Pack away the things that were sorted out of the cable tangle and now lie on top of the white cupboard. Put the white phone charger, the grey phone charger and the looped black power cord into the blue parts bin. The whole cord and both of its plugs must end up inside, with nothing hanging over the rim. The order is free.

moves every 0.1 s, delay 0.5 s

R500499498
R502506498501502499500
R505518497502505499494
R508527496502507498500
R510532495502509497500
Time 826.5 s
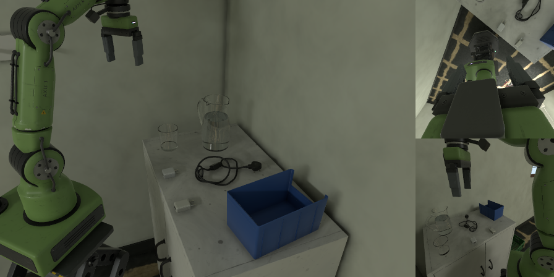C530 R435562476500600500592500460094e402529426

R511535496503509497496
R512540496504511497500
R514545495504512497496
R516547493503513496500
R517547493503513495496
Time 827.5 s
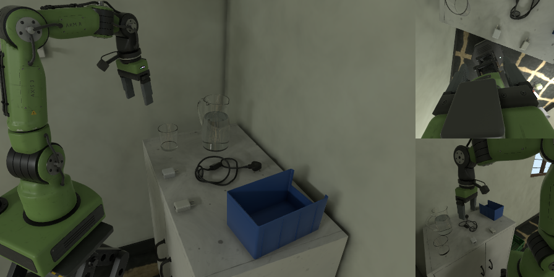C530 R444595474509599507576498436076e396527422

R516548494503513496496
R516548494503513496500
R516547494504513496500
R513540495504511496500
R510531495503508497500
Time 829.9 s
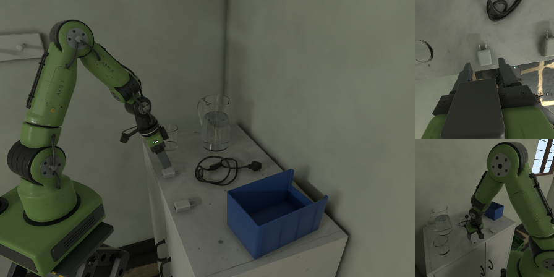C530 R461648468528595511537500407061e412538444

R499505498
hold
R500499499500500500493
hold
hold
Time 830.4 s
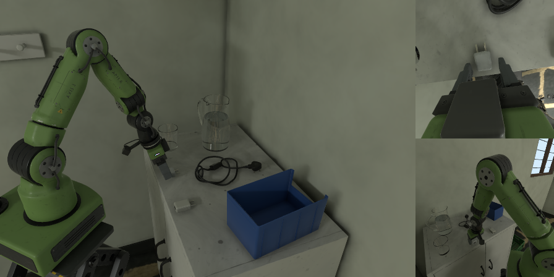C530 R461660468528596511538500407061e418544451

hold
R500499499501500500493
hold
R499499499500500500493
hold
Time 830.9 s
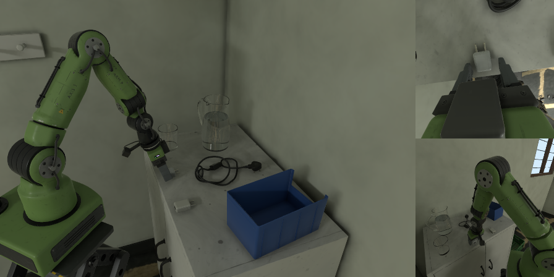C530 R461661468528595511538500407061e419546452

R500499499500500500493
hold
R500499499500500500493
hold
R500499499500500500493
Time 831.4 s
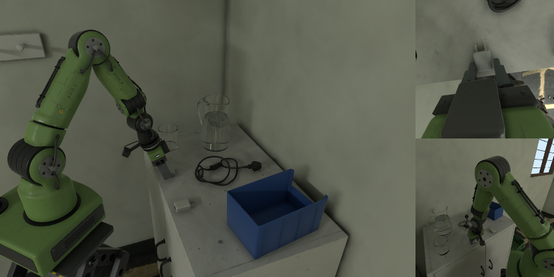C530 R461661468528595511538500407041e419546452

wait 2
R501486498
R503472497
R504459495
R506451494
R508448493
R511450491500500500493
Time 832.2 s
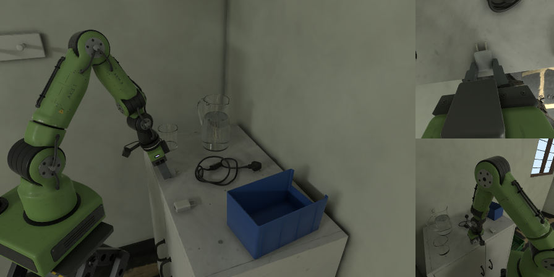C530 R461661468528595511538500407035e419546452

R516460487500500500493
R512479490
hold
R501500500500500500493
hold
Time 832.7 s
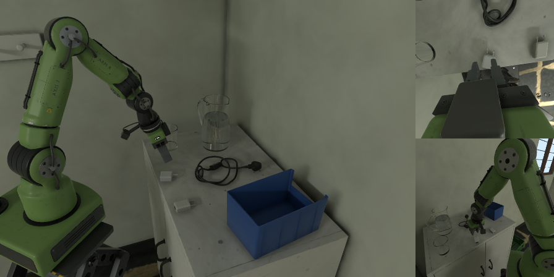C530 R463640466528595511538500408029e410534438

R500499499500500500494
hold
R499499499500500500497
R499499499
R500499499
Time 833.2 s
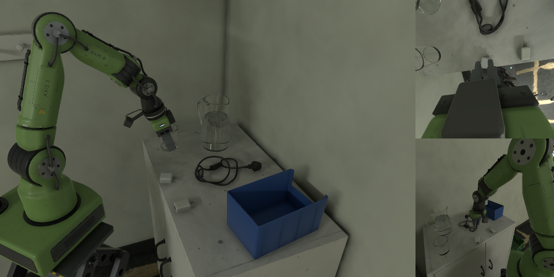C530 R468630462528595511538500408015e408532432

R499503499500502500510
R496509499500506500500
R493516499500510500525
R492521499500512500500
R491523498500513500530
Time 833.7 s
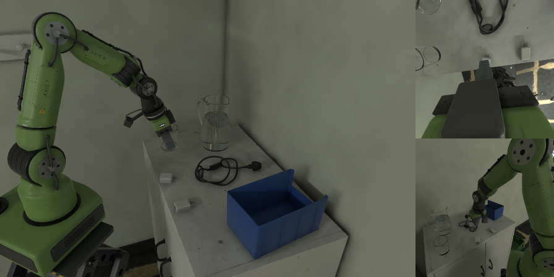C530 R468630463528595511538500408000e408532432

R490523498500514500500
R490523498500514500516
R490523498500514500500
R491524499501512500508
R494527499500509499500
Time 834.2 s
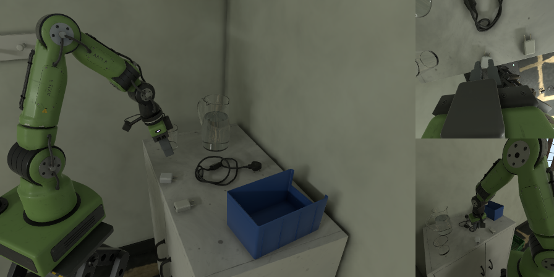C530 R466636462529596508526500403024e409533436

R496528499500505500500
R498527499500502500500
R499519498
R500508498
R500501499
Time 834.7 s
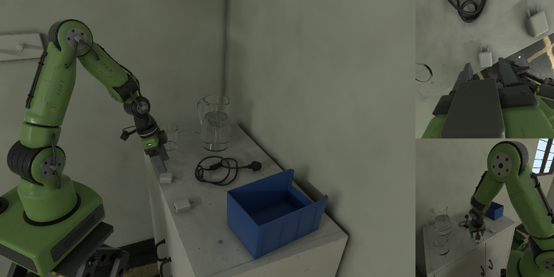C530 R461649462529596501502500400062e412538446

R500499499
R500499499500500500493
hold
hold
hold
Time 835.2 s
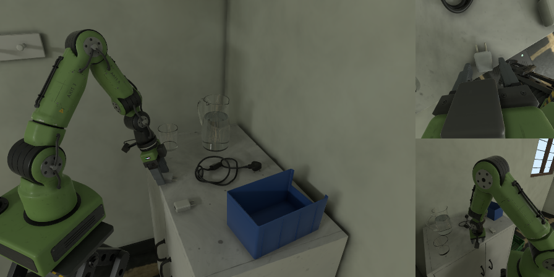C530 R460661462530595499497500400062e416546454

R500499499501500500493
hold
R500499499500500500493
hold
R500499499500500500493
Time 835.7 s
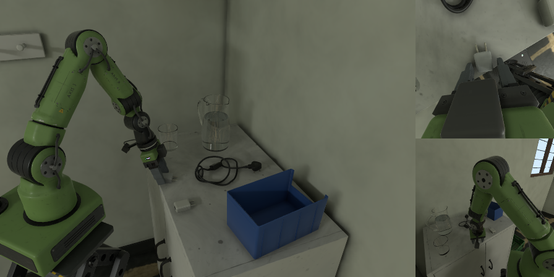C530 R460661462530595499497500400055e416546454

hold
R500499499500500500493
hold
R500499499500500500493
hold
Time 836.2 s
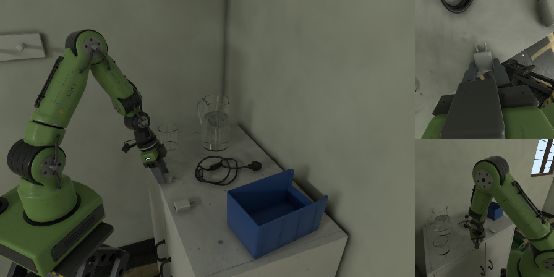C530 R460661462530595499497500400036e416546454

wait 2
R501485498
R503469497
R505455495
R507447494
R510444492
R515447489500498500500
R526458482501496500500
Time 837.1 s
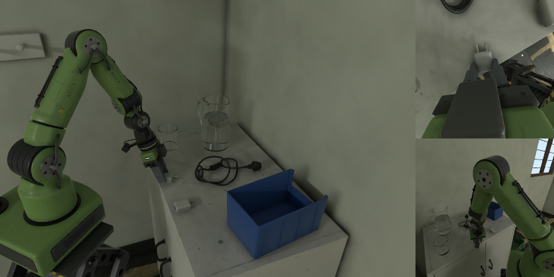C530 R460659462530595499497500400035e416544453

R536470475501494500500
R543484471501492501500
R546494469501490500500
R547500468502490500500
R547500467502490500500
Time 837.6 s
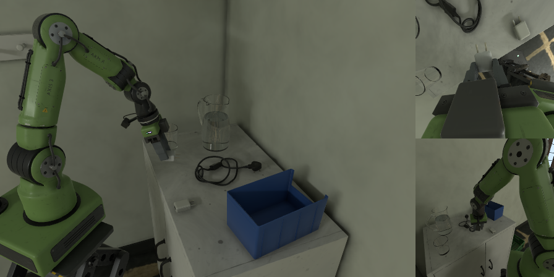C530 R464633459530595500498500400035e406532435

R547500467502490500500
R547500468502491500500
R546500468502491500500
R546500468502490499500
R546500468502490499500
